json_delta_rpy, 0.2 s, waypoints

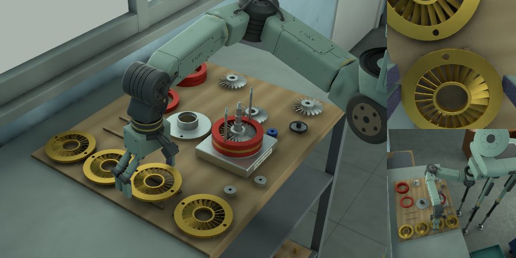R 607 292 37, 7 -1 -100, -18 -98 0, 117. Base. Camera 23 911 780, 48 -65 -59, -81 -59 -1

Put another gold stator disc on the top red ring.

{"arm": {"position": {"x": -7.8, "y": -19.6, "z": 34.5}, "rotation": {"roll": 0.0, "pitch": 0.0, "yaw": -10.0}, "grip": 0.87}}
